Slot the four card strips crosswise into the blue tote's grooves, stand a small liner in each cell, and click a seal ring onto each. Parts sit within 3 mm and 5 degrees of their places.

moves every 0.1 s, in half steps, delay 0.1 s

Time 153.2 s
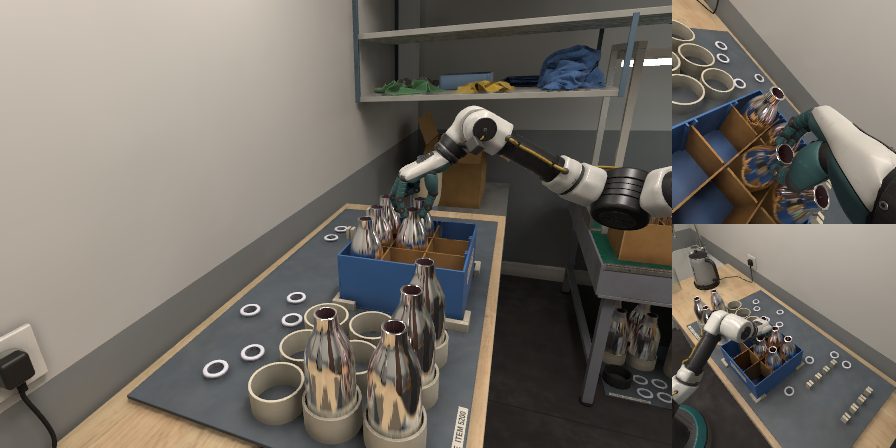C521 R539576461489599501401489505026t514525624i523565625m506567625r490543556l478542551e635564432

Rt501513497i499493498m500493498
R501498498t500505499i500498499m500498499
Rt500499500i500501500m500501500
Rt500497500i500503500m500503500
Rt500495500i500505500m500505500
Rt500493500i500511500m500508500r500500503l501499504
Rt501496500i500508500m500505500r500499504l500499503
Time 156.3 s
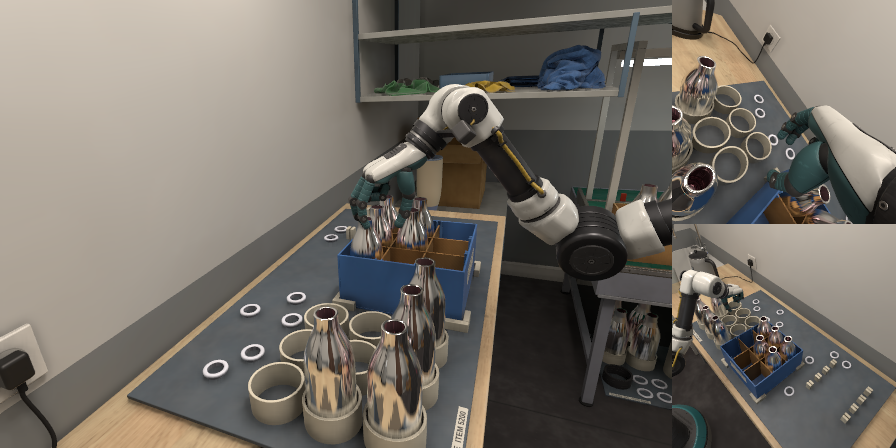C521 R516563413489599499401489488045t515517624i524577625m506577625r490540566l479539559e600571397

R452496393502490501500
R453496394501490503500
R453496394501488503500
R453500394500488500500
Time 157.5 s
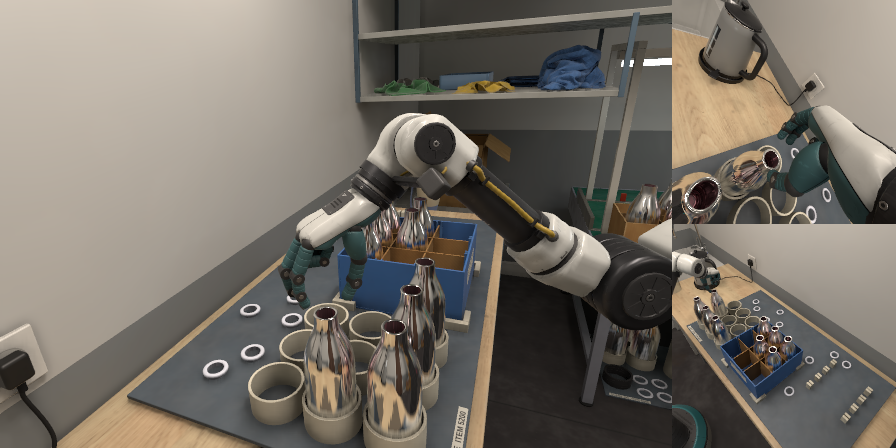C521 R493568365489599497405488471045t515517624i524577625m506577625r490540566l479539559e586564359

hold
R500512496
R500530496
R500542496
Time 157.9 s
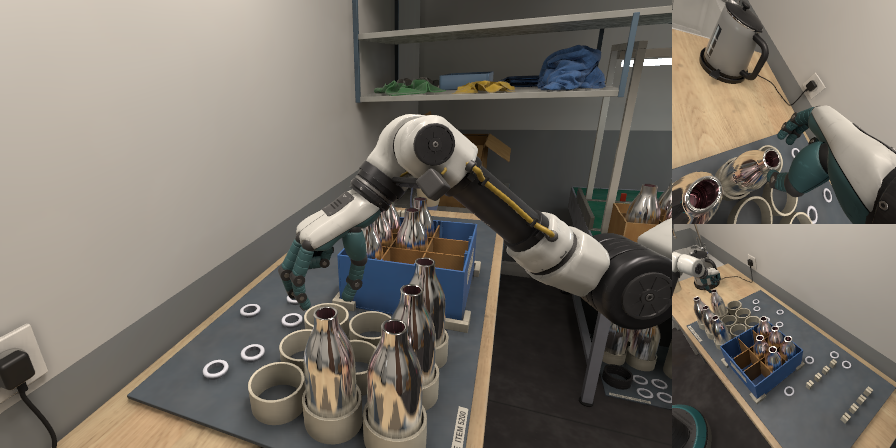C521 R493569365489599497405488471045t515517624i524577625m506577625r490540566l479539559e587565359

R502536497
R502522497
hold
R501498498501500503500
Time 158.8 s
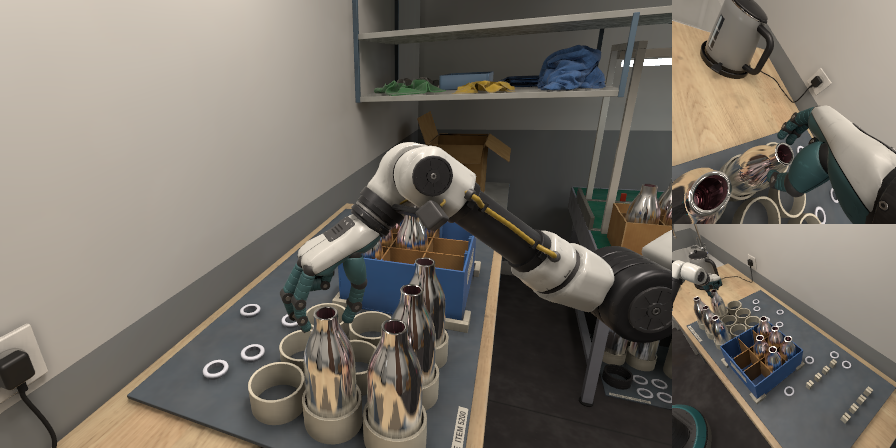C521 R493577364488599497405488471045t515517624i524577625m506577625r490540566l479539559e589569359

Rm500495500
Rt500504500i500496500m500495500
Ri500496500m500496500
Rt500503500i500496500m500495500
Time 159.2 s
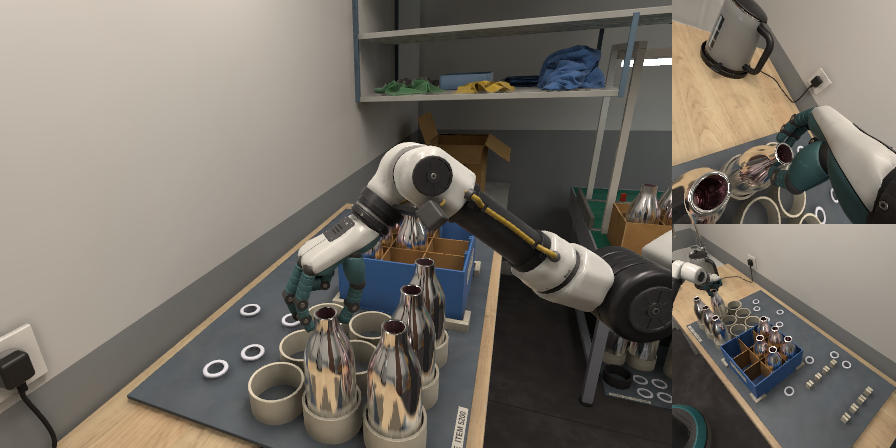C521 R493577364488599497405488471034t515522624i524571625m506571625r490540566l479539559e589569359

Rt500503500i500496500m500495500
R502496497t500499500i500495500m501500500
Rt500503500i500499500m500499500
Rt501511498i499497499m500496498r500500498l500500499
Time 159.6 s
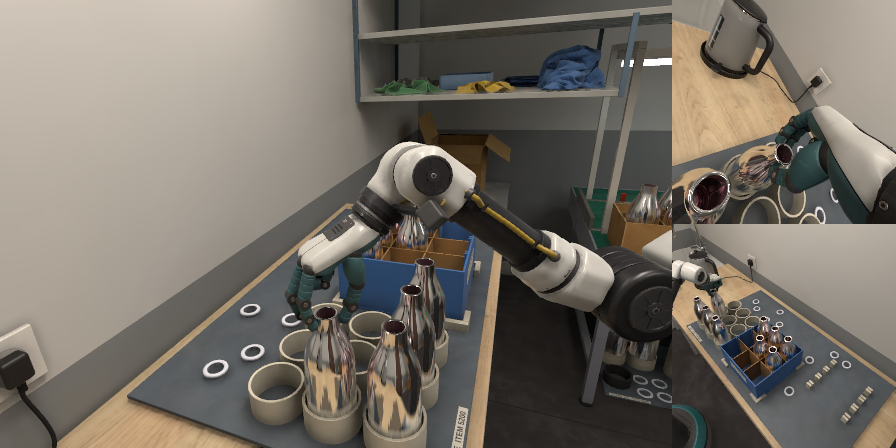C521 R493577364488599497405488471030t515522624i524567626m506568625r490540566l479539559e589569359

Rt501515497i499496499m500494498r500500497l500500497
Rm500494498r500500497
R502488497t501513497i499493498m500493498r500500497l501500497
R502474497r500500497
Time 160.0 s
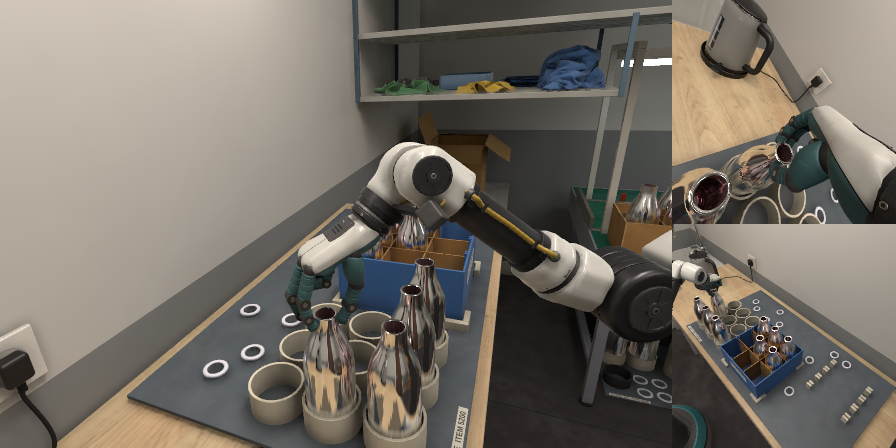C521 R493577364488599497405488471027t515525624i524567626m506567625r490540563l479540557e589569359

R502452497r500500497l501501498
R504436498r500500497l500500498
R506428502500502500500t500514497m500493498l500500498
R508430510t501516496i499492498m500492497r500501498l500500498
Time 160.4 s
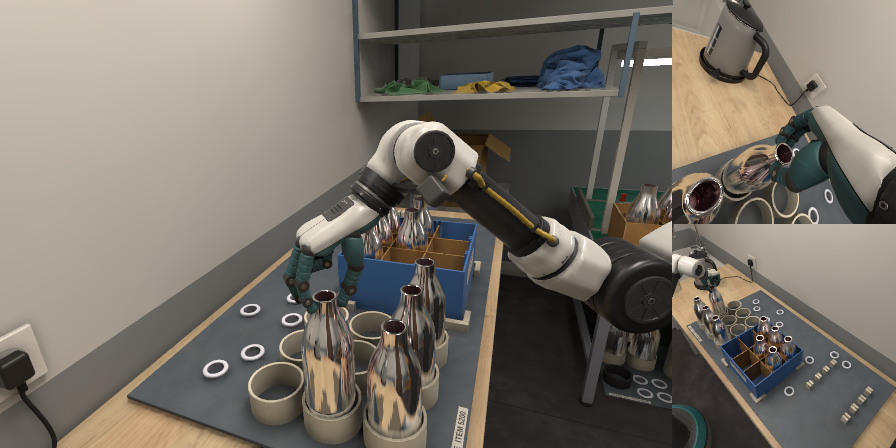C521 R493568364488599497405488471027t515524624i524567625m506567625r490540559l479540554e587565359

R516436527t501518495m500491497l500501498
R528444553500502500500t501519495i499491498r499501498
R540450575500506500500m499491497r499501499l500501499
R548456592500506500500l500501499
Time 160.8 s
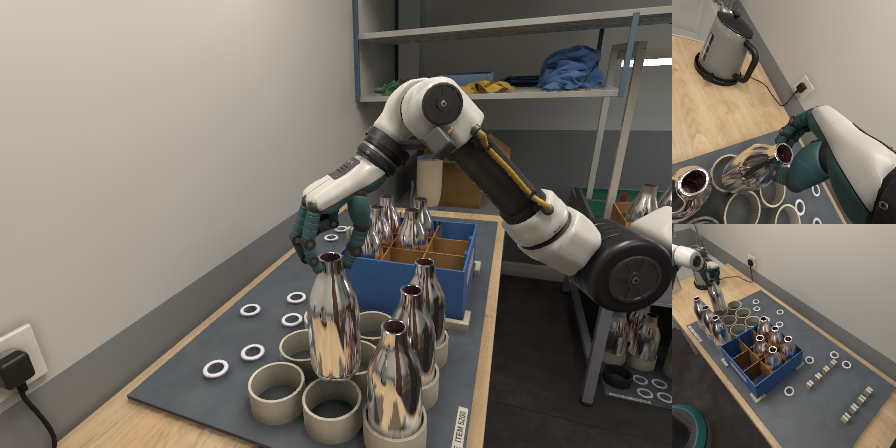C521 R497557371488599497405488472027t515525624i524566625m507567625r490541557l479541552e585561363

R552460597501506498500
R552464597501506498500r500502499
R552464597501508498500
R550466596500506500500
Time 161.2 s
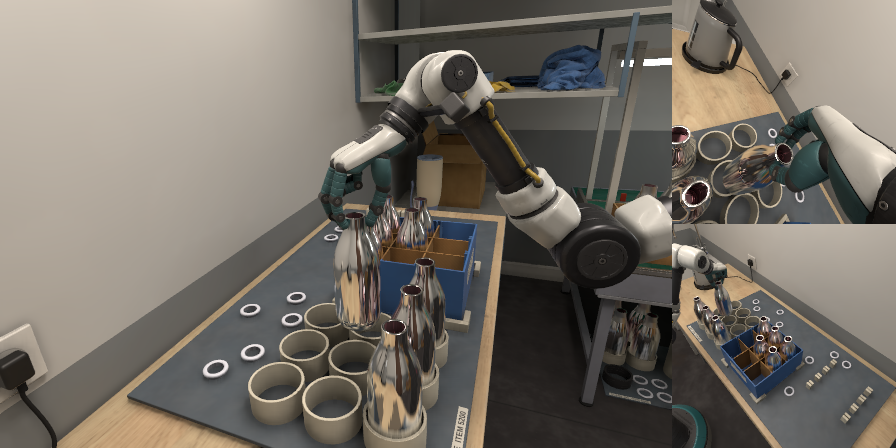C521 R506550391488599498404488477026t515525624i524566625m506567625r490542556l478542551e586561377

R552466597500506500500
R553468600498506499500
R553468600499508497500
R553468600501508498500
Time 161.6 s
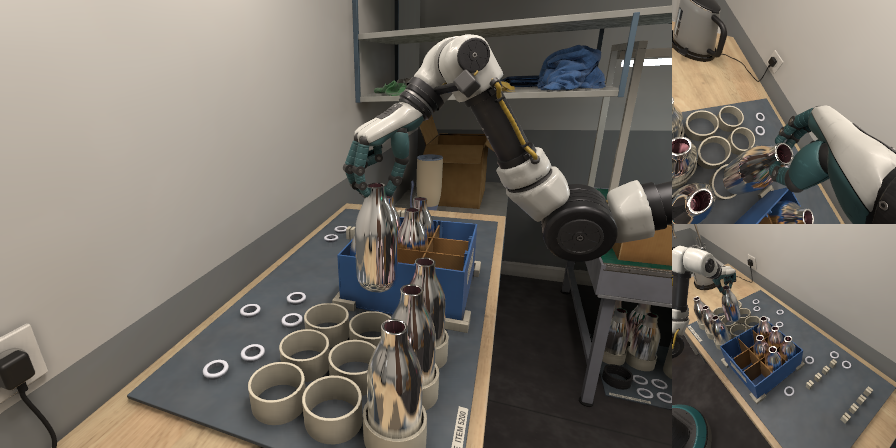C521 R516545411489599498403489481026t515525624i524566625m506567625r490543556l478542551e591559394

R552472597500506500500
R550476593500506500500
R545484586500506500500
R540490575502506501500
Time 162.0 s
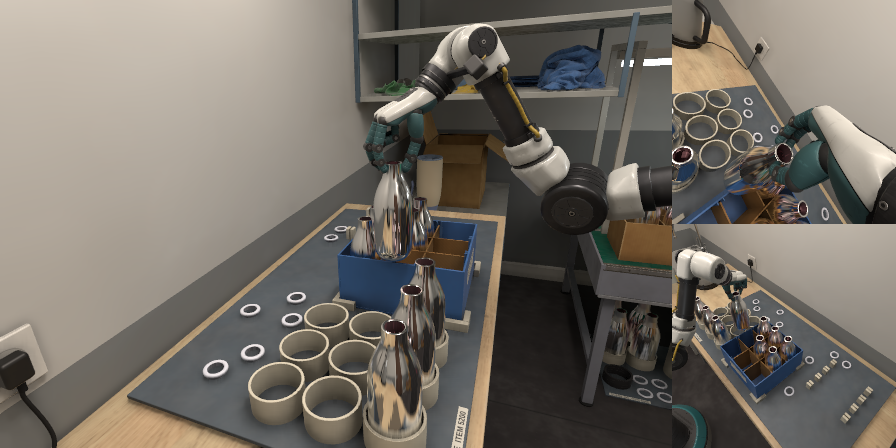C521 R525540430489599498402489485026t515525624i524566625m506567625r490543556l478542551e599555410

R533500556
R525504539500502500500
R515506521500502500500
R508504510
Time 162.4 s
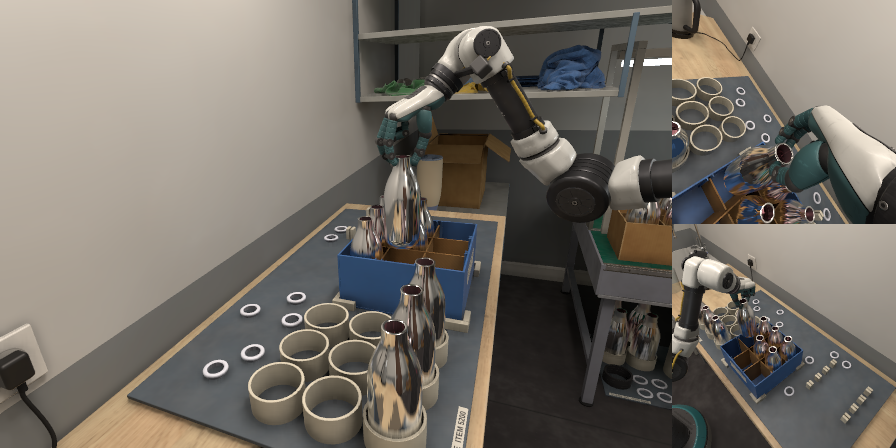C521 R531541441489599499401489488026t515525624i524566625m506567625r490543556l478542551e606553419

R504502500
R503498499
hold
hold
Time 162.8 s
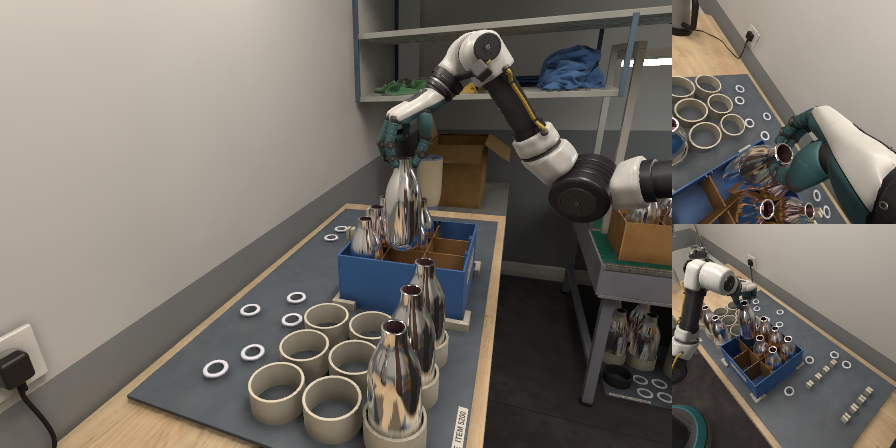C521 R531542442489599499401489488026t515525624i524566625m506567625r490543556l478542551e608554421

R501510498
R501528498
R503548499
R503558499
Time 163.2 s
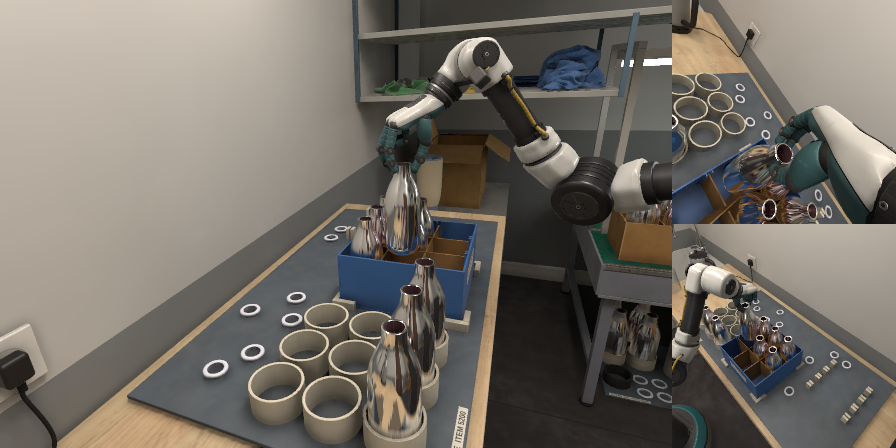C521 R531546442489599499401489488026t515525624i524566625m506567625r490543556l478542551e610555421

R503566499
R502570497
R502574497
R502574497
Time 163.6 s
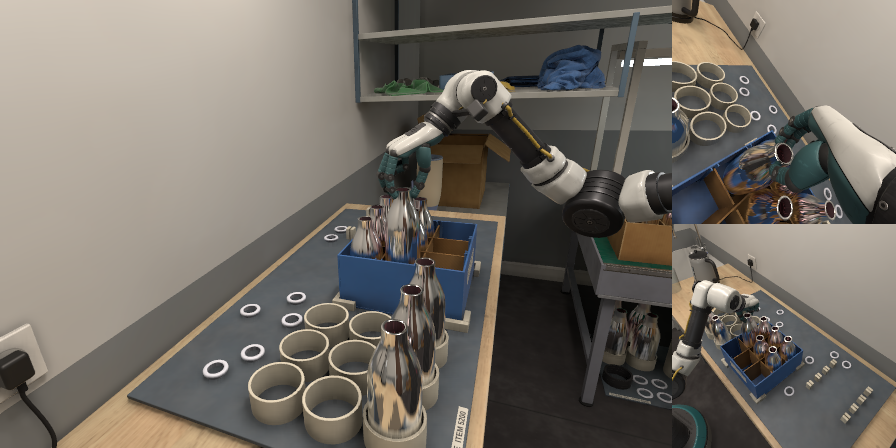C521 R531560443489599499401489488026t515525624i524566625m506567625r490543556l478542551e617562423

R502568497
R502556497
R502540497
R502524497
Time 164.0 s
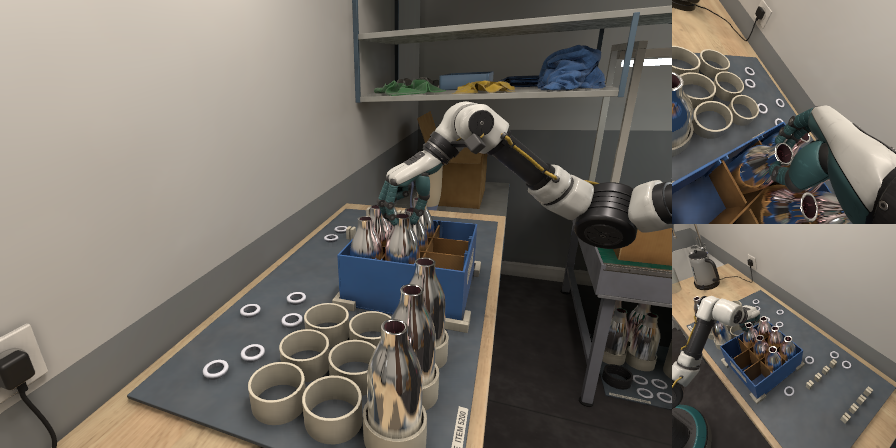C521 R531573443489599499401489488026t515525624i524566625m506567625r490543556l478542551e623568423

R502508497
R502500497
hold
hold
Rt500509498i499495499m500495499
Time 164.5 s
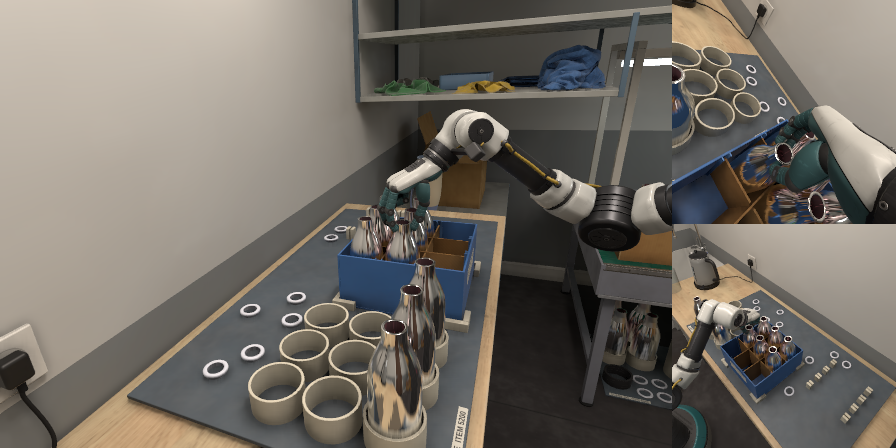C521 R531575442489599499401489488027t515524624i524567625m506567626r490543556l478542551e624570423

Rt500499500i500499500m500499500
Rt500498500i500502500m500502500
Rt500496500i500504500m500504500
Rt500494500i500509500m500509500r500499502l500499501
R501498498t500494500i500508500r500500504l501497503
Rt500498500i500505500r500499504l501498505
Ri500501500r500498506
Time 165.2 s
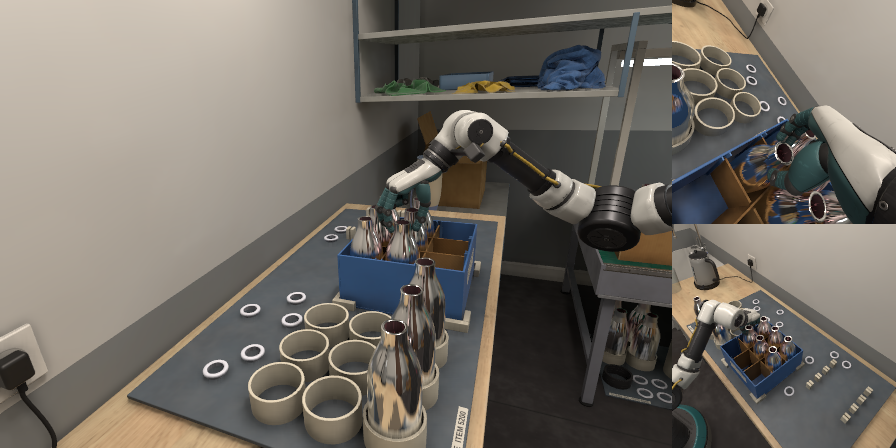C521 R531576443489599499401489488042t515518624i524575626m506575626r490542558l478540552e624570423

Rr500498505l500500502
Rm501500500r500499504l500500502
hold
Rr500500502l500500502
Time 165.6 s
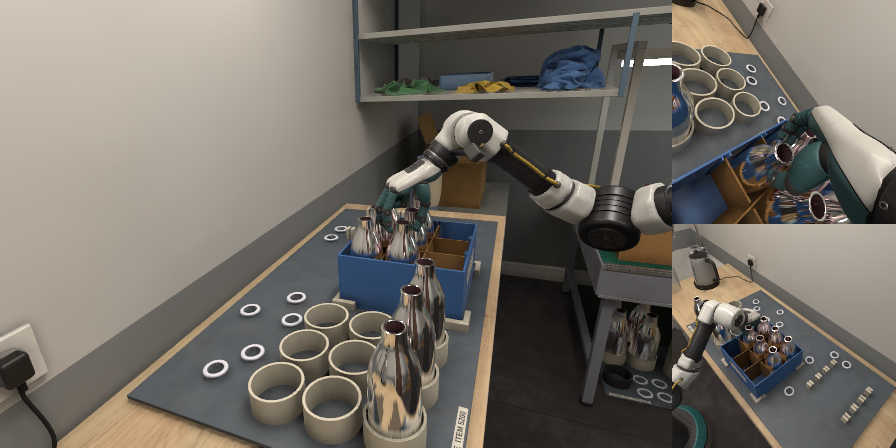C521 R531576443489599499401489488043t515518624i524576626m506576626r490540565l478539557e624570423

hold
R502492497t500498500i500501500m500501500l500500502
R502478497
R502460497t500499500
R503444488
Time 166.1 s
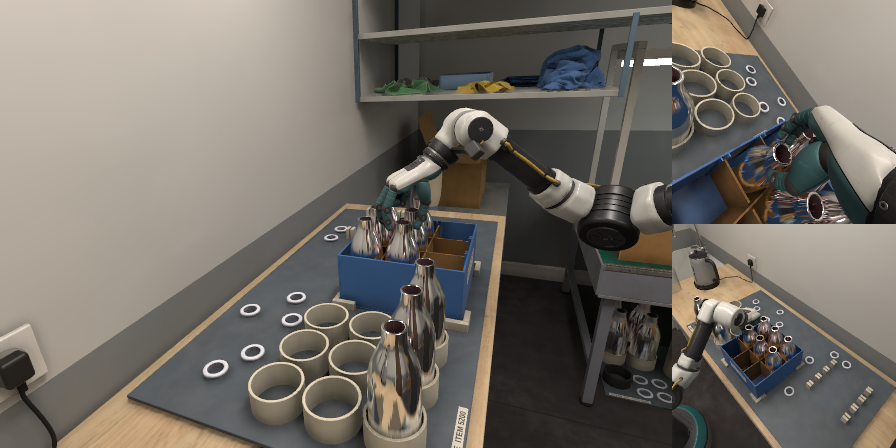C521 R531574443489599499401489488045t515516624i524577626m507577626r490540566l478539559e624570423

R504440474499498502500
R507450445500494504500l501500500
R508464417500490507500
R509478397499488509500
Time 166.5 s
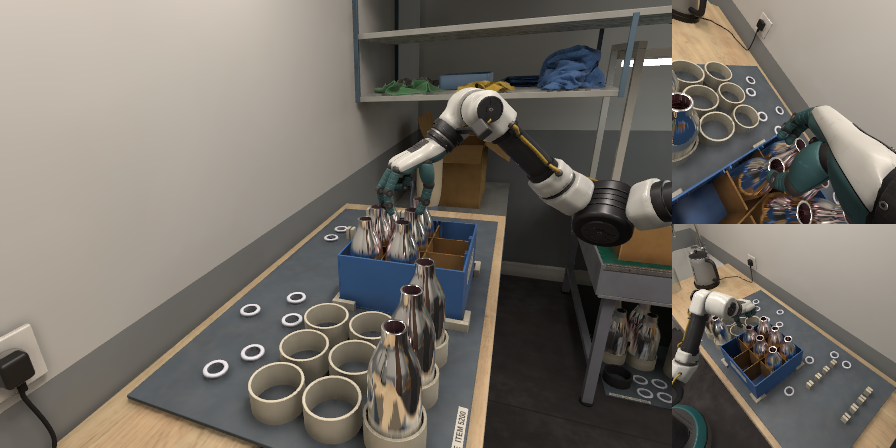C521 R531564436487599498402487486045t515517624i524577626m507577626r490540566l479539559e621567423

R509486389498486511500
R509494389496486510500
R508498391497486508500
R506504397497488508500
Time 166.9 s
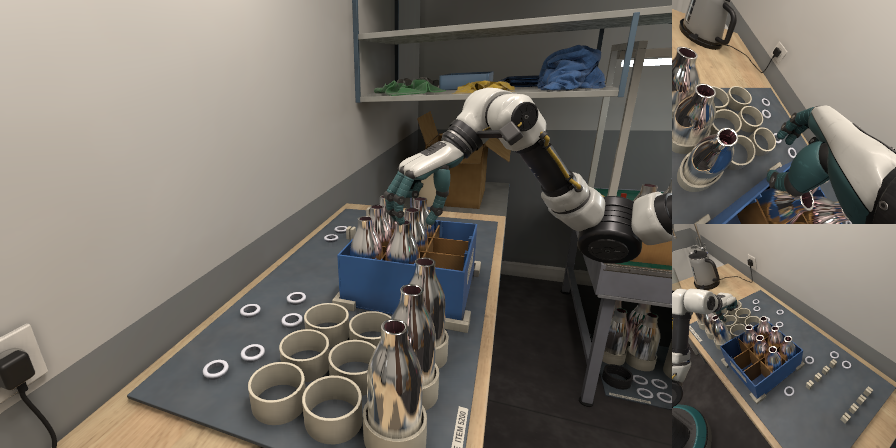C521 R533562415481598496405480477045t515517624i524577626m507577626r490540566l479539559e622574419

R507514407497490508500
R506524435497492505500
R505528463
R502518485
